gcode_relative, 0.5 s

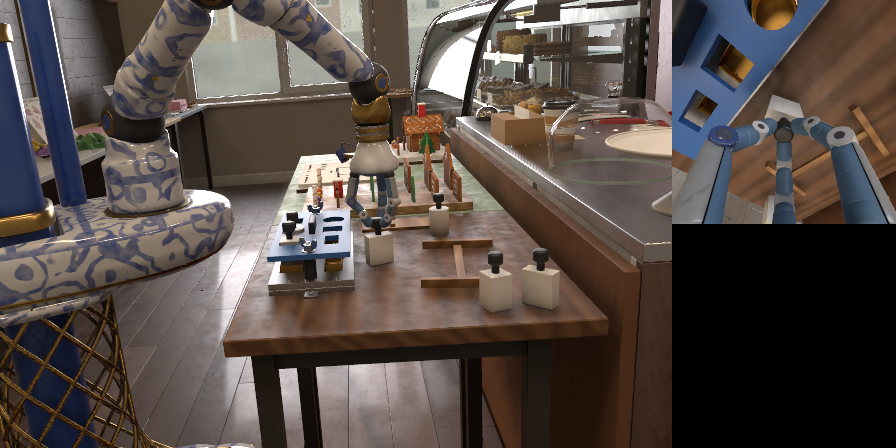R 438 -222 91, 0 0 -100, 96 -29 0, 18, tips 0 -17 147, 14 9 147, -14 8 147. Base. Camera -132 -1203 411, 42 86 -27, 89 -46 -7

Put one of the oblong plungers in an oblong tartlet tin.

G91 G1 X-1.5 Y2.1 Z41.6 A0.0 B0.0 C3.3 S1.7
M100 (thumb) 0.0 1.8 -1.1
M100 (index) -1.9 -1.3 -1.1
M100 (middle) 2.2 -1.0 -1.1
